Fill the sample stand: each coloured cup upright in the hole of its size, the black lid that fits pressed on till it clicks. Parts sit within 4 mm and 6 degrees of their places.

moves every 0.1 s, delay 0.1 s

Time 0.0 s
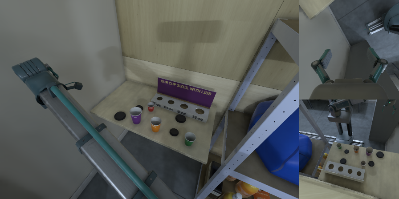C540 R411604350502599514561510421096e428557328

hold
R503502503500502501500
R508505508501506502500
R516511516501513504500
R524516525502520506500
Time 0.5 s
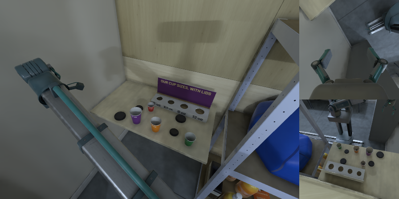C540 R412604351501599515557511419096e429558328

R531522533502527509500
R537525538503532511500
R541527542503534511500
R544528544503533511500
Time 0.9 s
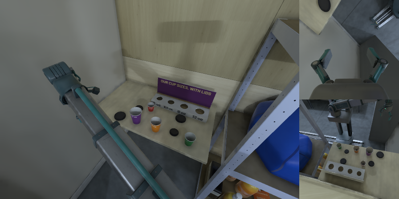C540 R422611362497598517530518406096e439564335

R544529545502533511500
R544530545502534511500
R545529545502535512500
R545530545502535512500
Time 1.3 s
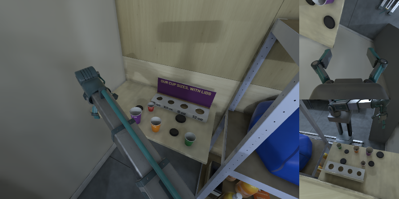C540 R436621376492597522490521403096e454573344

R545530545502535512500
R545530545501535512500
R545529546501535512500
R545529546501534512500
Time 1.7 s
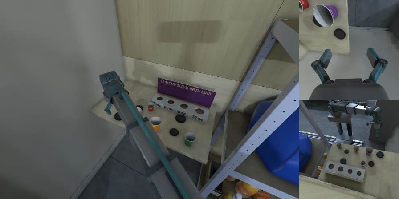C540 R451631391488596527451518415096e469582354

R545530545500533512500
R544530545500533512500
R542531542499531511500
R538531538499528510500
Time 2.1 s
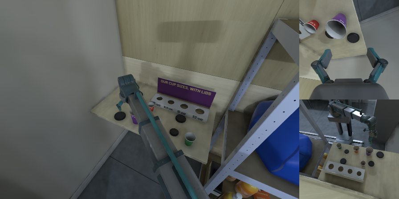C540 R465640406486594532421509439096e482591364

R531529531500523508500
R523523522500517506500
R514516514500511503500
R507508507500506502500
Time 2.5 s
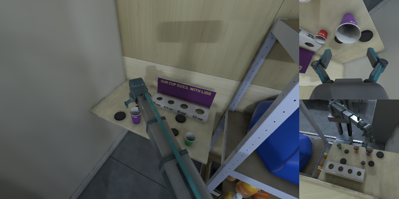C540 R475649415486593534408501460096e491600372

hold
hold
hold
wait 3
R499508499
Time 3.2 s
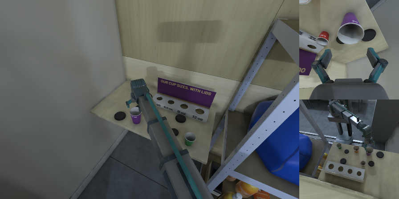C540 R476651416486593535407500464096e493602374

R498517499
R497527498
R496532498500499499500
R496533499
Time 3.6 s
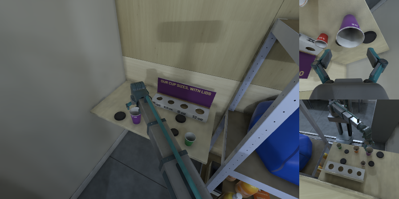C540 R475656416486593535407500464096e492605373

R497532501
R498527502
R498523503
R499514502
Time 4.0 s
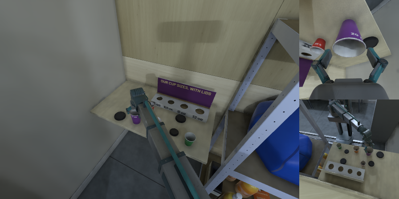C540 R474666416487593535407500463096e491614373

R499508501
hold
hold
hold
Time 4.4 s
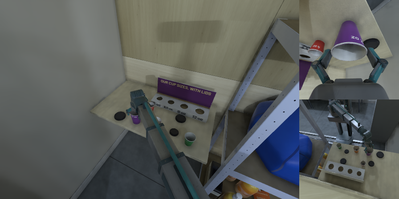C540 R474669417487593535407500463096e491617374

R500500500500500500481
hold
hold
hold
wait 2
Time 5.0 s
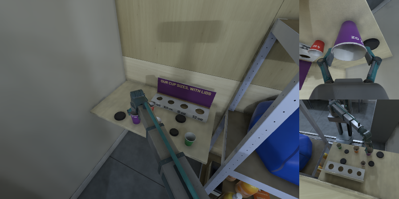C540 R474669417487593535407501463081e491617374

hold
hold
R501492501
R504483501
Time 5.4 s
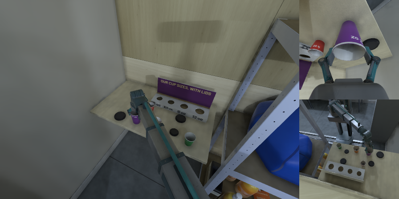C540 R474669417487593535407501463078e491617374

R518474503500502500500
R533470504500504500500
R549473506500507500500
R560479508500509500500
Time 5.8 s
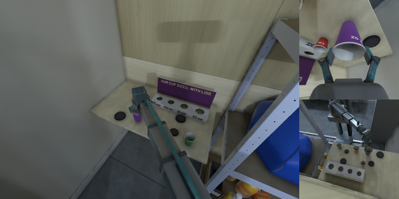C540 R479662417487593535407501465077e495611374

R566485509500510500500
R570489509500510500500
R571491509500510500500
R571492509500510500500
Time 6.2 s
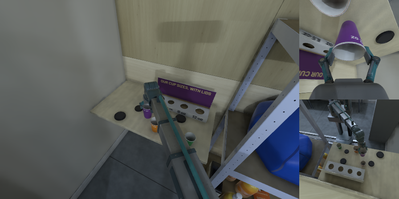C540 R499656420491593536403500474077e510606376

R570492509500511500500
R570491509500511500500
R571491509500510499500
R571491509500510499500
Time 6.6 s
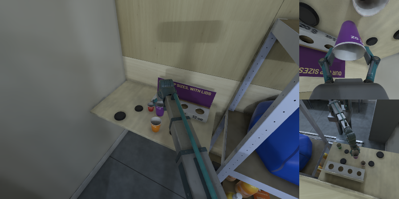C540 R521653423494593537401500485077e528604378

R571492509500510499500
R570492508500510500500
R570492508500510500500
R570492509500510499500
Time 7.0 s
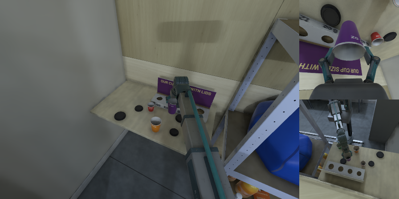C540 R544651426499593537400500496077e546602380

R571492509500510499500
R571492509500511499500
R571493509500511500500
R570495509500511500500
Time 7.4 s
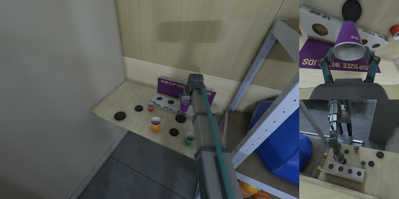C540 R567648429503593537400500508077e563599383

R567501508500510499500
R562506507500510499500
R548511506500508499500
R534513504
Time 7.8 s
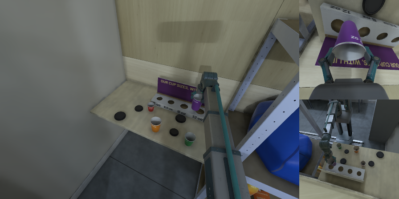C540 R589648431507593536402500519077e580599387

R519511503500503500500
hold
hold
hold
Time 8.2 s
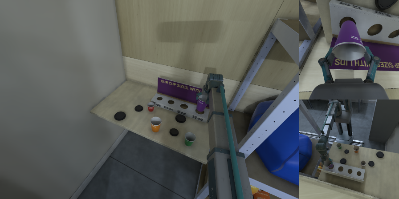C540 R598651433509593536403500524077e587602388

hold
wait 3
R501507501
R502514502
R502521502501500499500
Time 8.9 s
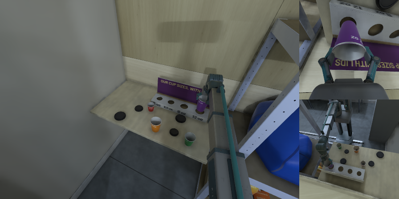C540 R598652433509593536403500524077e587602389

R502524502
R501525501
R501524501500500500500
R501522500
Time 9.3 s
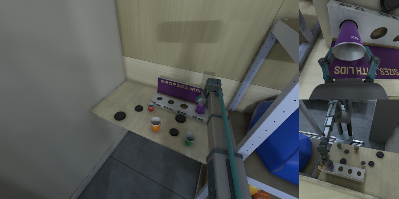C540 R599660433510593536403501524077e587609389

R500520500500500500518
R500513500
R500507500500500500500
hold
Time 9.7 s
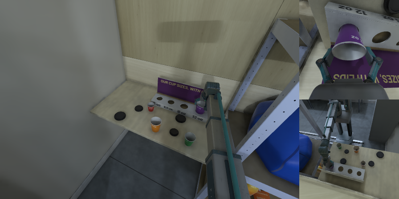C540 R599666433510593536403501524089e587614389

hold
R500500500
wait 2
R500492499
R498484497500500500490
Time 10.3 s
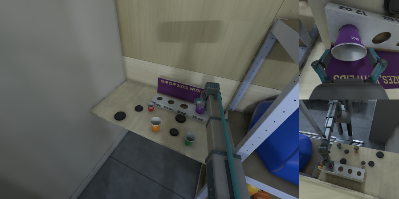C540 R599666433510593536403501524096e587615389

R492477485
R484475472500501500500
R477480457
R472488448499502500500
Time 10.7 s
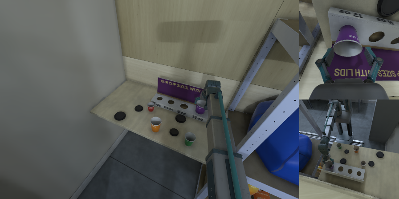C540 R596659428510593536403501525086e585609385

R469496443
R468501441499502501500
R467503440
R468503441499502501500
